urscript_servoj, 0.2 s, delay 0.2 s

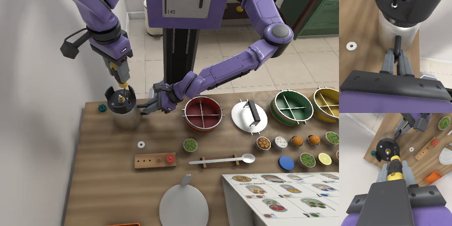R joints 149 17 28 80 0 -95 -92, 549 -198 285, 1 0 -100, 58 81 0, 33. L joints 82 18 84 83 99 40 -44, 526 -142 61, 7 -76 -64, -100 -9 0, 14. Torso joints 703. Base. Camera 896 -50 674, -50 -1 -87, -3 100 1
servoj([2.6039, 0.3021, 0.4968, 1.3881, 0.0042, -1.6652, -1.6042]) # right
rq_move(166) # right
servoj([1.4293, 0.3060, 1.4603, 1.4419, 1.7263, 0.7029, -0.7753]) # left
rq_move(218) # left
set_torso([0.703])
set_base([0.000, 0.000, 0.0000])

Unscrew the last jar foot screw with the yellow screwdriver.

servoj([2.4958, 0.4465, 0.7312, 1.3885, -0.1645, -1.7932, -2.3417]) # right
rq_move(255) # right
servoj([1.4289, 0.3072, 1.4610, 1.4430, 1.7267, 0.7028, -0.7782]) # left
rq_move(255) # left
set_base([0.000, 0.000, 0.0001])
